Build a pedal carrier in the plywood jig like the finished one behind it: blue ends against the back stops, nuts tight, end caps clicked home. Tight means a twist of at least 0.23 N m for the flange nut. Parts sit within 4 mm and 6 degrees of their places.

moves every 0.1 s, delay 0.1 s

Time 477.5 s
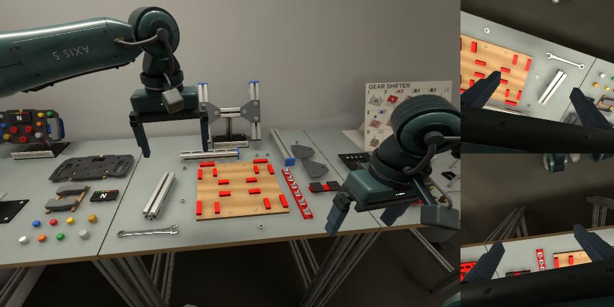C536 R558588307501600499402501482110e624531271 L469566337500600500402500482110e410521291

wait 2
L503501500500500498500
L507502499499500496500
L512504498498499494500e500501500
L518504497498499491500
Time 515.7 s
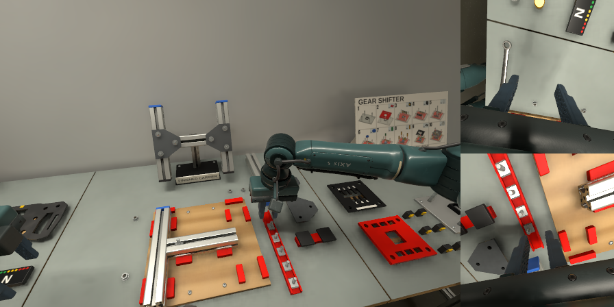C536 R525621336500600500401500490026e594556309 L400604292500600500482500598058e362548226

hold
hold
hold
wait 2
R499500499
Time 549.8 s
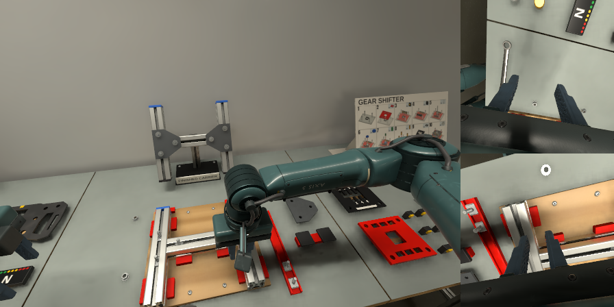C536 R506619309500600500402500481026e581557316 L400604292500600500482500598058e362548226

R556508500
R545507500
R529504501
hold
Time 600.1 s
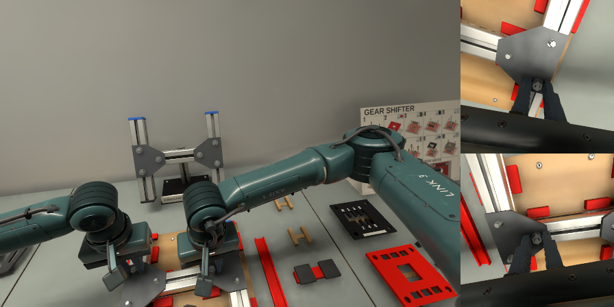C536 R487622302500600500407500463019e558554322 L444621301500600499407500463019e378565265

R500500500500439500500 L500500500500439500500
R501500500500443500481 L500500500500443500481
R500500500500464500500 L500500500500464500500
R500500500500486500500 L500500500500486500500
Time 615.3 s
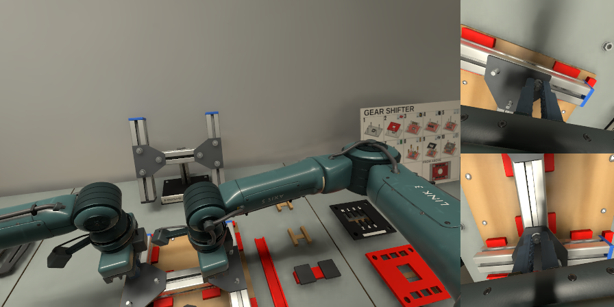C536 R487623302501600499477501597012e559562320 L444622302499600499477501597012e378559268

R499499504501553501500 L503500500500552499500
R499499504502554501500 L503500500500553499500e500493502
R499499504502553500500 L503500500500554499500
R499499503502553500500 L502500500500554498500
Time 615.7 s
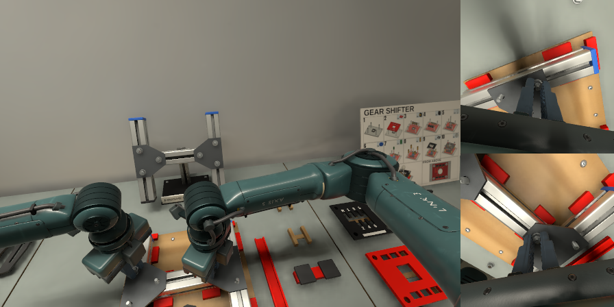C536 R487623302501600498549501587012e560566319 L444622302499600499549501587012e378557269

R500499502502554500500 L501500500500553499500
R500499502501554500500 L500500500500553499500
R500499501501554500500 L499500500500553500500e498492500
R500499501501554500500 L499500500500553500500
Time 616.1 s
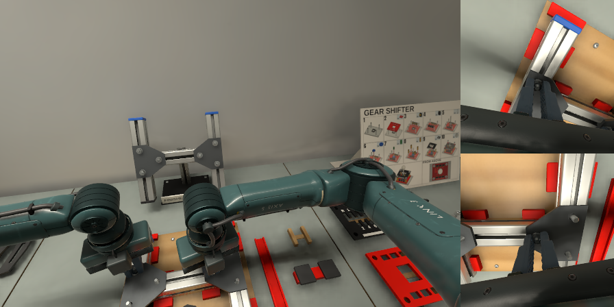C536 R487623301501600499595499531012e560571318 L444622301500600500595500530012e377555268

R501499501501550500500 L499500500500550500500
R501499501500533500500 L499500500500533500500
R501499501500514500500 L499500500500514500500
hold
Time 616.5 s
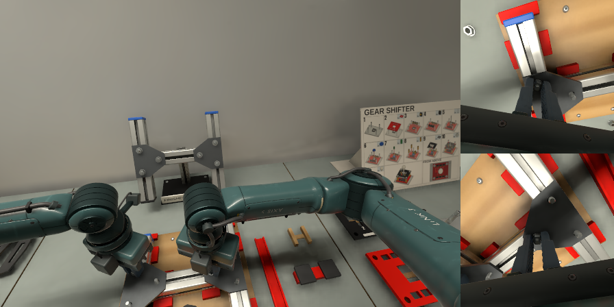C536 R487622301501600500595499468014e560575316 L444622301501600500595499468014e377553268

hold
R500499500500500500510 L499500500500500501510
hold
hold
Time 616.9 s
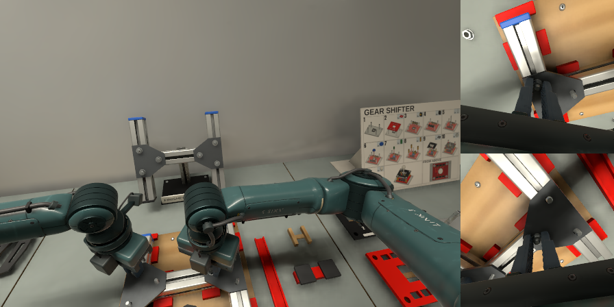C536 R487622302500600500594500465019e560575316 L444622301500600500594500465019e377553268

hold
L500499500
R500495500 L500494500
R501488501500499500504 L499489499500499500504
R505481507500494500500 L492487498500490500500
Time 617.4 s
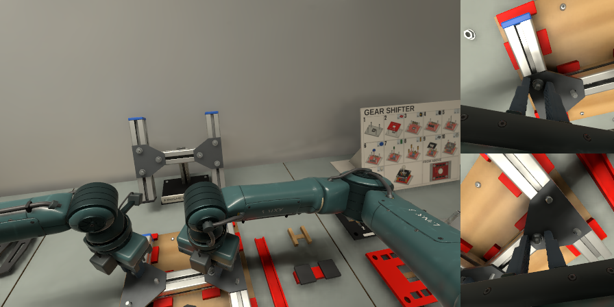C536 R487622302500600500594499465023e560575316 L444622301500600500594500465024e377553269

R511480516500487500500 L483489496500479500500
R521488533500473500500 L471496492500464500500
R530499547500461500500 L463505490500453500500e480500464
R535506555500454500500 L462510494500447500500e483499466
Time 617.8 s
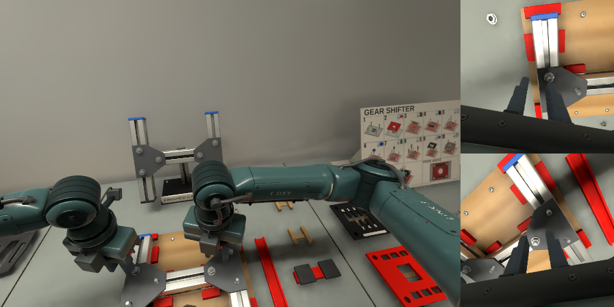C536 R491615309500600500599500485027e565569317 L437617300500600500600500493028e373551262

R535510555500453500500 L466511499500446500500
R535511554500453500500 L473511508500447500500
R536512554501453500500 L478510516500447500500
R535511554501453500500 L485510524500447500500
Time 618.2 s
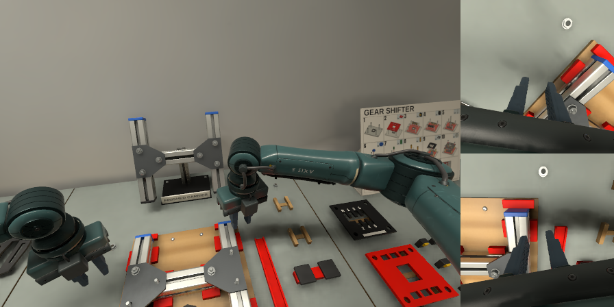C536 R504618329500600499591500541027e579564315 L424621298500600500582500557028e367552250

R535511554501453500500 L489510529500447500500
R535511554500453500500 L492510533500448500500e509504520
R535512554500453500500 L494509535500448500500
R534511553501454500500 L497508533500455500500
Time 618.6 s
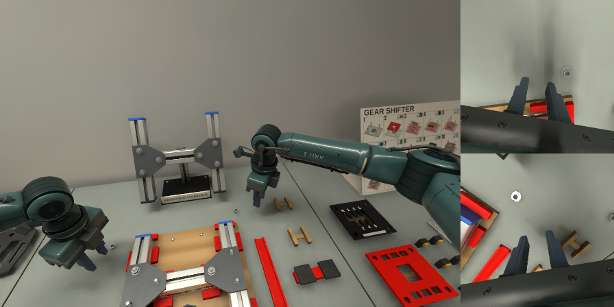C536 R519623351501600499546501589027e583562314 L418625309500600499520501598028e369554255

R533510551501455500500 L499507526500465500500
R530509547501459500500 L500504518501477500500
R524508539501466500500 L500502508501489500500
R516506526501476500500 L500500502500497500500
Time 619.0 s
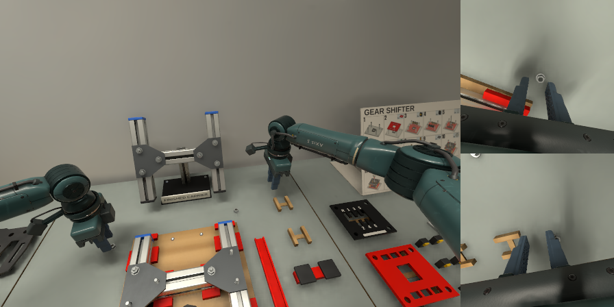C536 R534627373501600499484501599027e579561316 L417628321500600499462501592028e373557262

R507503512501488500500
hold
hold
R499500500
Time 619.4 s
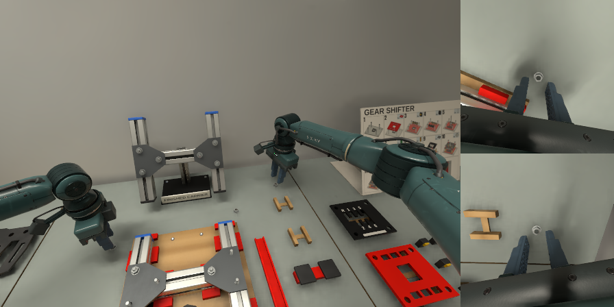C536 R540629382500600499457501590027e574561317 L417628322500600499457501590028e374557263

hold
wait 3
R499500500
hold
R499500500
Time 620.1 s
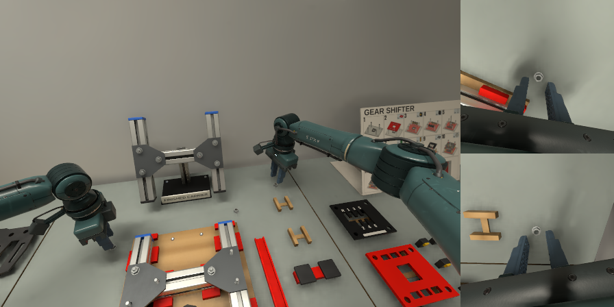C536 R539629382501600500457501590027e574561317 L417628322500600499457501590028e374557263

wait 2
R500506500500510500497 L499506500500508500497
R500512500499519500500 L499513501500516500500
R501517499499521500500 L499517501500517500500
R501517500500517500500 L500516501500513500500
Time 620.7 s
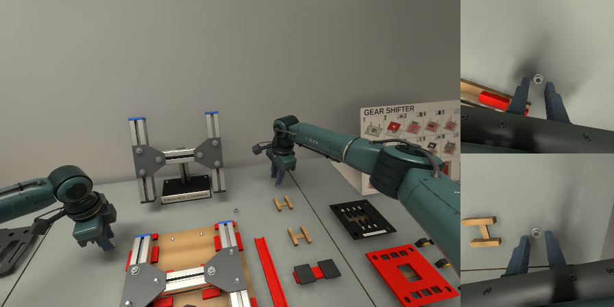C536 R539631382501600500466501594024e573562318 L417630322500600499464501593025e374558263

R501512500500510500500 L500511500
R500505500500503500475 L500505501501502500475
hold
R500500500
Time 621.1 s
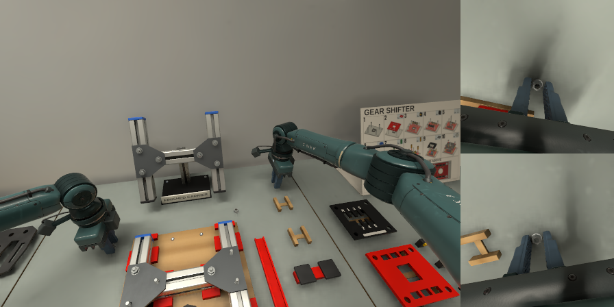C536 R540636382501600499485501599016e572565317 L417636323500600500478500598016e375560263

L500500499
hold
hold
hold
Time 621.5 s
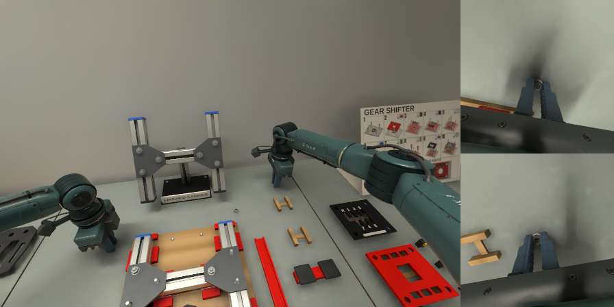C536 R540636382501600499485501599012e572565317 L417636323500600500478500598012e374560263

R500495500 L500495500
R498491498500498500500 L500491498500498500500
R491489488500488500500 L500490487500489500500
R482491475500475500500 L500491473500477500500e489494482
R472490461500460500500 L500490456500464500500e483492469
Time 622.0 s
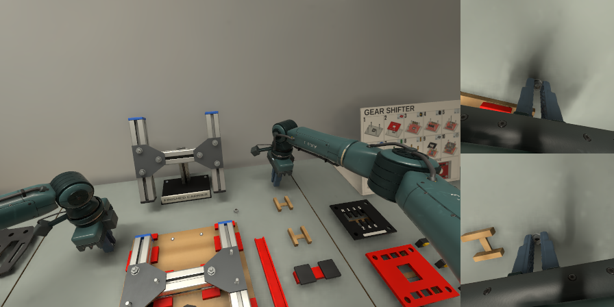C536 R538634380501600499478501598012e574563317 L417633320500600500472500596012e373559261

R465488451500449500500 L501488445499455500500e482493462
R463486445500444500500 L505487443499449500500e484495461
R464486444499443500500 L509487449499448500500e488495467
R467487443499443500500 L514487458500447500500e493494478
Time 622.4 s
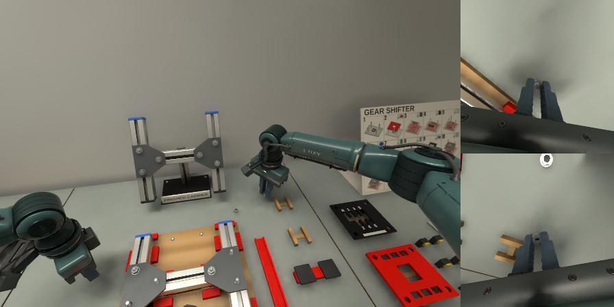C536 R527630364501600500429501570012e582561315 L417629303500600500429500571012e366556247

R469487442499443500500 L520487467499447500500
R473486440499444500500 L528486479499447499500
R476486439499444500500e495491504 L535487490500447499500
R480487438500444500500e492490505 L543487504500448500500
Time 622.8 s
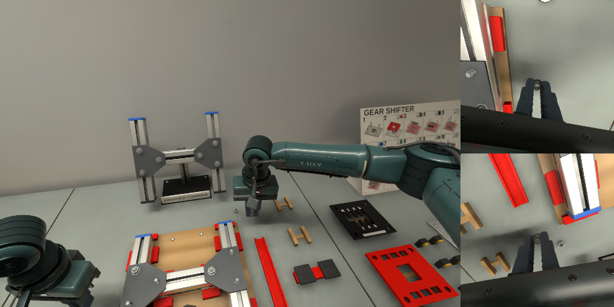C536 R513624341501600500400501496012e582559315 L424623287500600500400500503012e365555242

R483487438500445500500 L549487515500449500500
R485487437499445500500 L553487521500449500500
R486488439499446500500 L553488522500451500500e539510557
R489497451499457499500 L542497518500461499500e534509541
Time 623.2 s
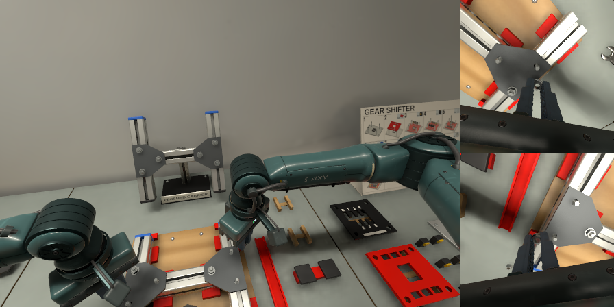C536 R505618315500600500433500425012e579555317 L442617289500600500424500435012e375560263

R493505468500472500500 L528506512501474499500
R496507484499486500500 L513508506501487499500
hold
hold
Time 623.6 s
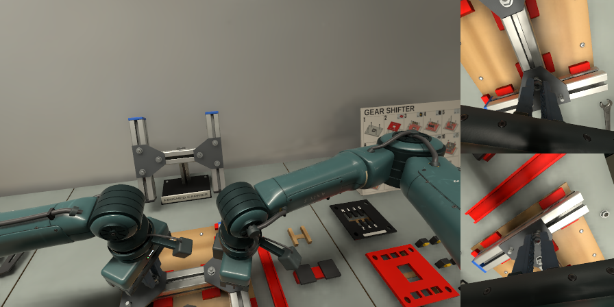C536 R501617296500600500483500401012e572556319 L458617296500600500465500406012e385564275

R500500500
hold
R500502500 L500503500
R500505500 L499505500
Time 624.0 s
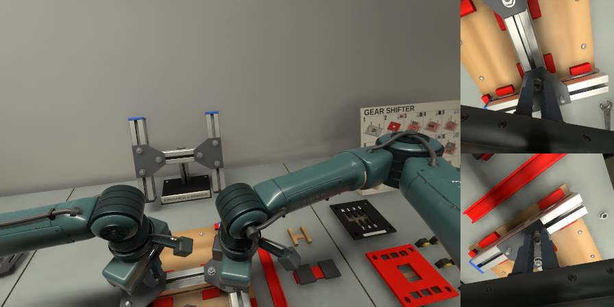C536 R501618296501600499484499401012e572556319 L458617296500600500465500406012e385564275

R499506500 L499506500
R499506500 L500505500
R500505500 L500505500
R500505500 L500506500
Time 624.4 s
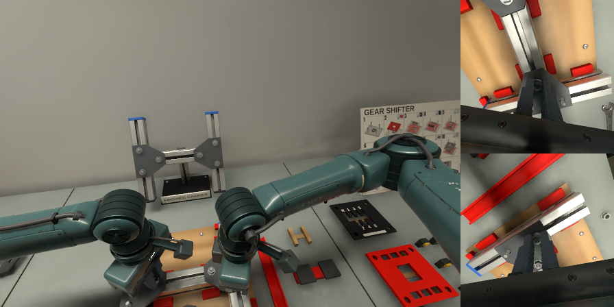C536 R501620296501600499483499401012e572557319 L458620296500600500465500406012e385565275

R500504500 L500504500
hold
hold
R500500500500524500500 L500501500499524500500
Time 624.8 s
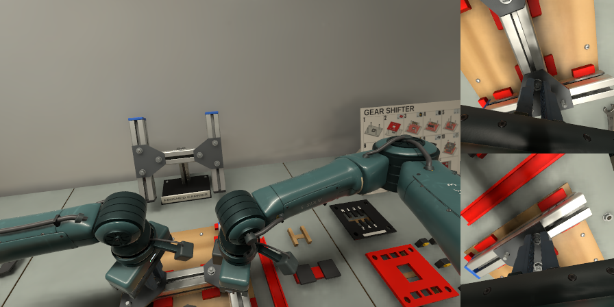C536 R501621296501600499483499401012e572558319 L458621296500600500465500406012e385566274

R500500500500549500500 L500501500499549500500
R499500500500560500500 L500501500500561500500e499489503
R499501500500561500500 L499501499500562500500
R499501499500561501500 L499501499500562500500
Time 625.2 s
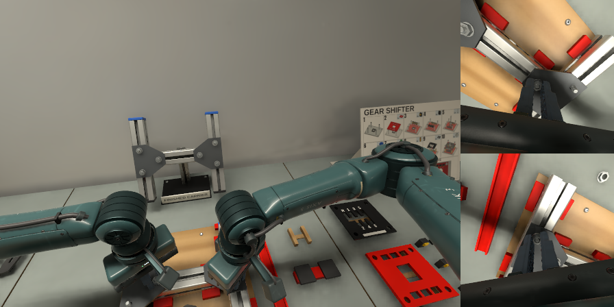C536 R501621296501600499427500432012e572561318 L458621296500600500415500447012e385563275

R499500499500562501500 L499501499500561500500
R499500500500561500500 L499501499500561500500e500489503
R498501500500561500500 L499501500500562501500
R498501500500561500500 L499501500500561501500
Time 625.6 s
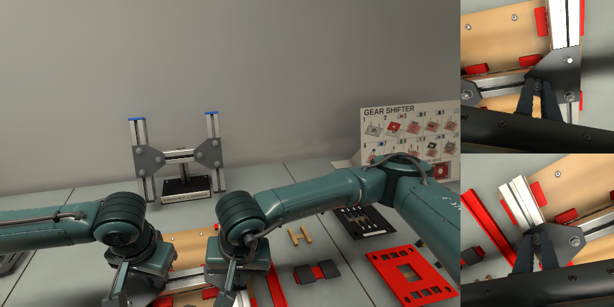C536 R501621296501600499401501513012e572566317 L458621296501600500405501532012e384559276

R499501500500562501500 L499501500500561501500
R499501500500562501500 L499501500500562500500e500490502
R499500500500561500500 L499501500500562501500
R499501500500561500500 L499501500500561501500
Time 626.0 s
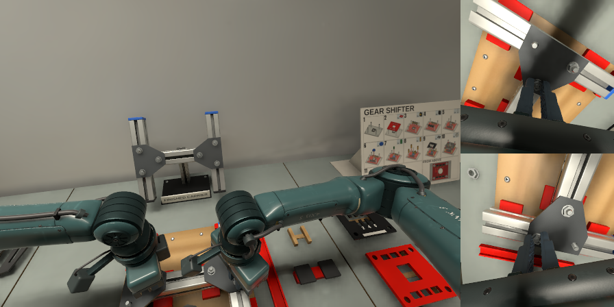C536 R501621296501600500448501585012e573572315 L458621296501600500465500594012e384556277

R499501500500562500500 L499501501500561501500
R499500500500561501500e500506497 L499501501500561500500
R499501501500561501500 L499501501500562500500
R499501501500561500500e500499500 L499501501500562500500e502490503
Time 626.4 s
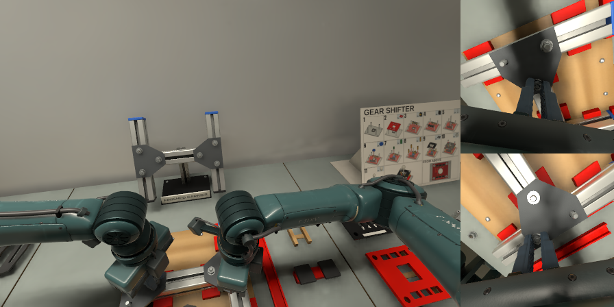C536 R500621296501600500532500595012e572576313 L458621296500600499549500587012e385553278

R499500500500562500500e499500500 L499501501500561501500
R499500500500561500500e500499501 L499501501501561500500
R500500500500562501500e501499500 L499501501501561500500
R500500500500562500500 L500501501500561500500
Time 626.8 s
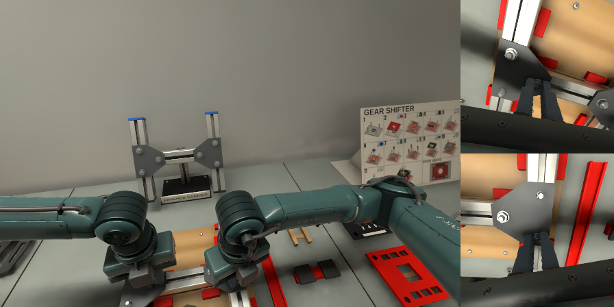C536 R500621296501600500594499535012e572577313 L457621296500600499599500517012e385549279

R500501500500561500500e500499500 L500501501500561500500
R499501500500561500500 L500501501500562500500
R499500500500557501500 L500501501501558500500
R499500500500537501500 L500501501501537500500
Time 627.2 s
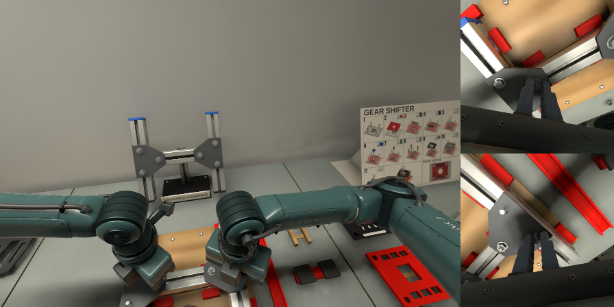C536 R501621296501600500587499451012e573577312 L458621296500600499576500435012e386546280

L500501501500514500500
R500500500499503500500
hold
R500500500500500500500
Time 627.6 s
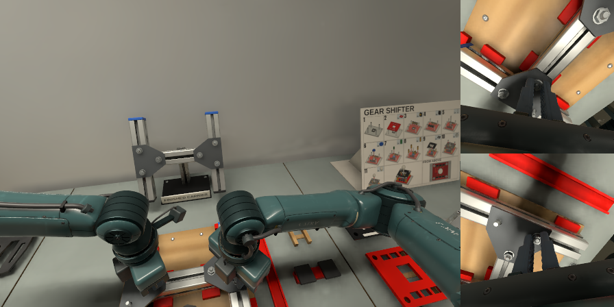C536 R501621296501600499573499432012e573580311 L458621296499600499560499420012e387546280

R499500500500499500510 L500501500501500500510
R499500500500499500507 L500501500501500500507
R500500500500500500500
hold
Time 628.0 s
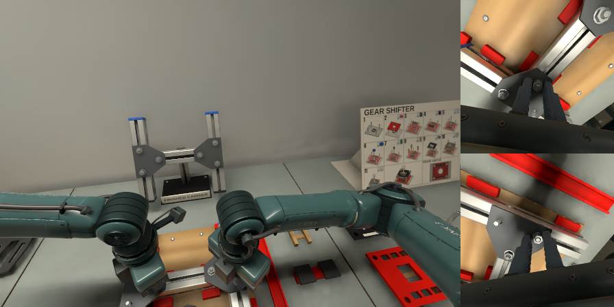C536 R501621296500600499574499433019e572580311 L458621296499600500559500420019e387546280

R501501500500496500500 L501500500500496500500
R500501500500476500500 L500500500500476500500e501500500
R500500500500454500500e500485507 L500500500500453500500
R500500500500442500500 L500499500500442499500
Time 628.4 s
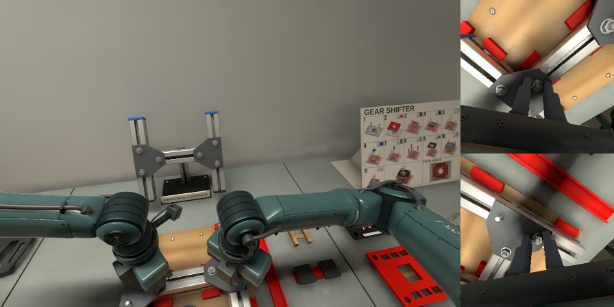C536 R501621296501600499587499451019e573579311 L458621296499600500576500435019e387546280

R500500500500440500500 L500499500500440500500
R500500500500439500500 L499500500500439500500
R499500500500439500500 L500500500500439500500
R500500500500439500500 L500500500500439500500e500505499
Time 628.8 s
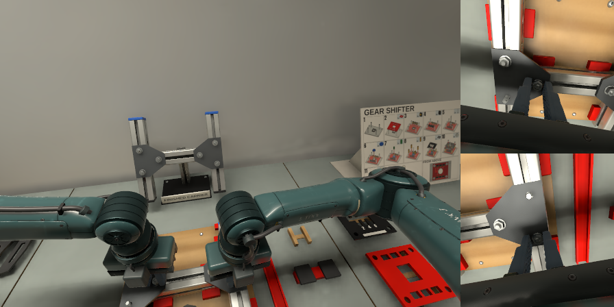C536 R501621296501600500594499534019e573572314 L457621296500600499599500516019e386549279

R500500500500439500500 L500500500500439501500
R500500500500439500500 L500500500500439500500
R500500500500440500500 L500501500500440500500
R500500500500440500500e499486504 L499501500500440500500
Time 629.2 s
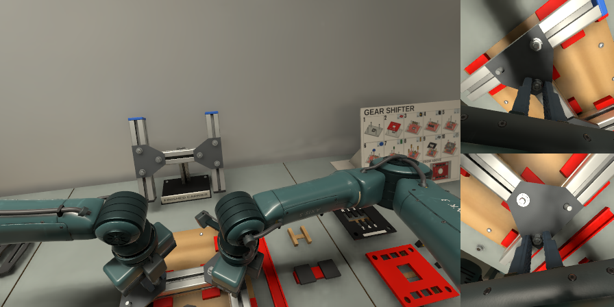C536 R501622296501600500534500594019e572567316 L458621296500600499551500586019e385552278

R500500500500439500500 L500500500500439500500
R500500500500439500500 L500500500500439500500e499506498
R500500500500439500500 L500500500500439500500
R500500500499439500500 L500500500500439500500
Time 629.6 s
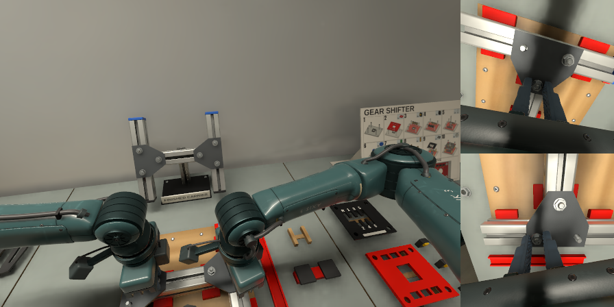C536 R501622296501600500450500587019e572562318 L458621296500600500467501594019e385555277

R500500499499439500500 L500500500500439500500
R500500500500439500500 L500500500500439500500e501506499
R500500500500439500500 L500500500500439500500
R500499500500440500500e497485503 L500500500500440500500
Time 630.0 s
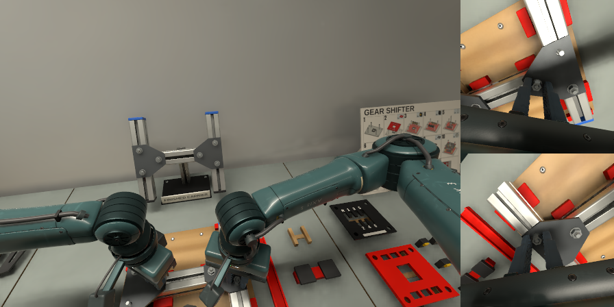C536 R501622296500600500401500517019e571557319 L458621296500600500406500535019e385558276

R500500500500440500500 L500500500500440500500
R500500500500439500500 L500500500500439500500
R500500500500439500500 L500500500500439500500
R500500500500439500500 L500500500500439500500e501507498
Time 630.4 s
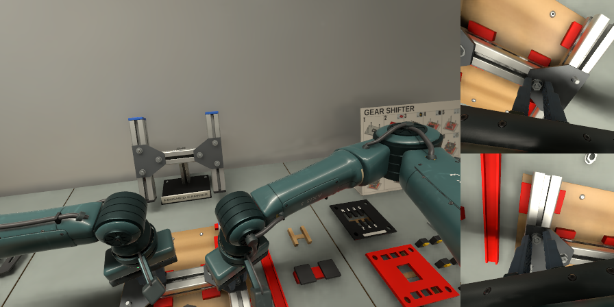C536 R501622296500600500424500436019e570552320 L458621296500600500413500451019e385562275

R500500500500443500481 L500500500500443500481
R500500500500464500500 L500500500500464500500
R500500500500486500500 L500501500500486500500
hold
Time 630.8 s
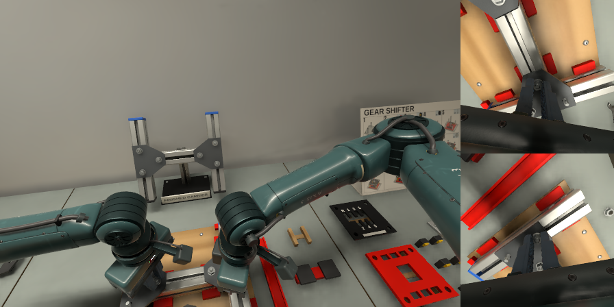C536 R501622296500600499476500403013e570549320 L458621296500600499459500409013e385566274

R500500500500504500500 L500500500500504500500
R500500501500524500500 L500500500500524500500
R500500501500546500500 L500500500500546500500
R500500500500559500500 L500500500500559500500e499490503
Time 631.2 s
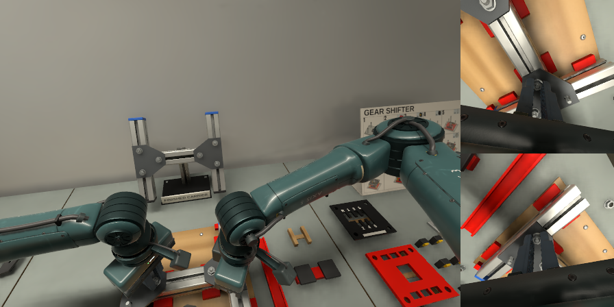C536 R501622296500600499457500410012e570550320 L458621296500600500441500419012e385565275

R500500500500561500500 L500500500500561500500
R500500500500561500500 L500500500500561500500
R500500500500560500500 L500500500500560500500e500489503
R499500500500561500500 L500500499500561500500
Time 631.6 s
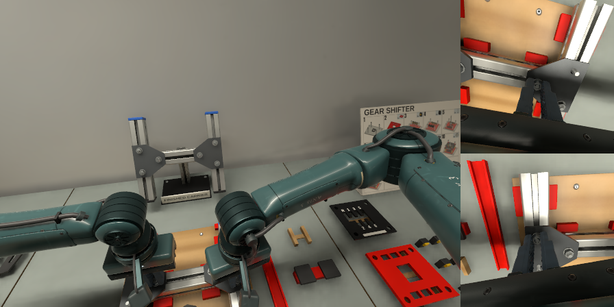C536 R501622296501600500407500464012e571554320 L458621296500600500402500482012e385561276

R499500500500561500500e503508499 L500500499500561501500
R499500500500561501500 L499500500500561501500
R499500500500560501500 L499500500499560500500
R499500499500561500500 L499500500499560500500e501489503
